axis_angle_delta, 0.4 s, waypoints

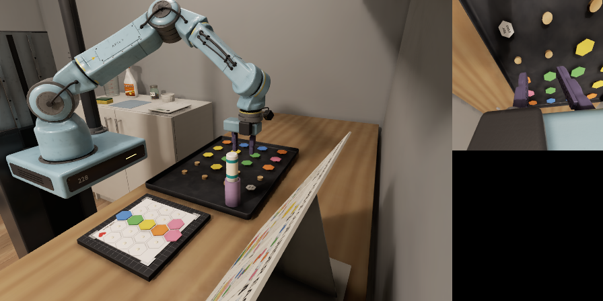R 594 221 884, 0 1 -100, -100 0 0, 43. Base. Camera 883 -437 1184, -45 80 -39, 88 48 -2

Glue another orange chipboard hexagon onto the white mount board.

position: 4.5 8.3 -4.7; rotation: 0.72 -0.50 0.48 0.3
